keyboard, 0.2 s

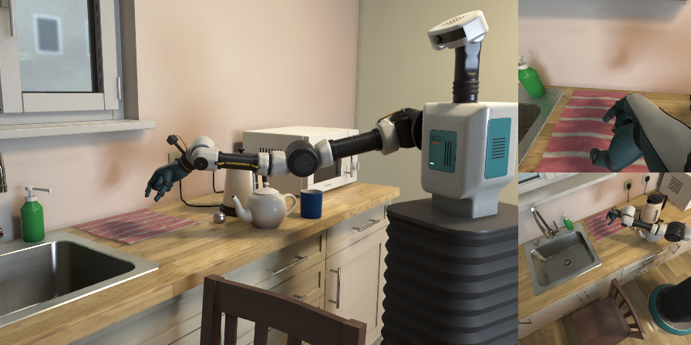R -339 331 1476, -45 82 -35, -64 -2 77, 31, tips 15 15 124, 15 78 125, 6 44 74, -10 40 66, -22 39 60. Camera 1360, 0 17 99, 100 -1 0

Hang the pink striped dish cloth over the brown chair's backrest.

> d13 f7 w8 i1 e7 l3
